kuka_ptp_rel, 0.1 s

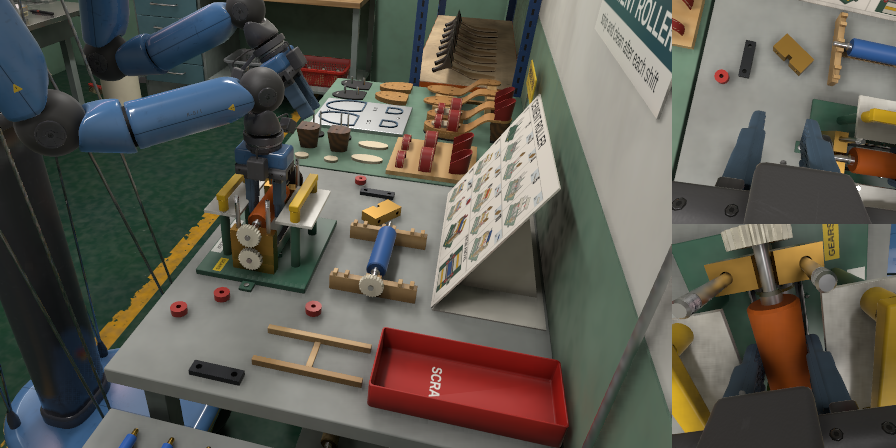R joints -36 11 88 0 -100 126, 426 35 944, 0 0 -100, -100 0 0, 39. L joints 6 -15 132 3 -83 -5, 448 241 1065, 57 0 -82, 0 -100 0, 34. Torso joints 834. Base. Camera 745 -787 1467, -18 82 -54, 97 24 3

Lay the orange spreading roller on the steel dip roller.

R: PTP_REL {A1 0.02, A2 -0.03, A3 -0.35, A4 0.00, A5 0.39, A6 -0.02}
R: GRIP(25.9)
